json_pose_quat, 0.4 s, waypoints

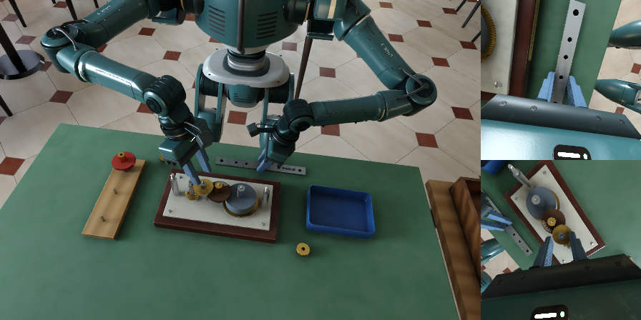R 492 -43 981, 13 29 -95, 92 -40 0, 32. L 351 96 867, -1 -33 -94, -100 0 1, 26. Base. Camera 924 87 1586, -62 -6 -78, -13 99 3
{"right": {"position": [0.492, -0.043, 0.981], "rotation": [0.087, -0.825, -0.541, -0.137], "gripper": 0.032}, "left": {"position": [0.351, 0.096, 0.867], "rotation": [0.120, 0.697, -0.698, 0.116], "gripper": 0.026}, "base": [0.000, 0.000, 0.000]}

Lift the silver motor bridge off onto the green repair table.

{"right": {"position": [0.493, -0.044, 0.947], "rotation": [0.089, -0.823, -0.544, -0.134]}, "left": {"gripper": 0.000}}
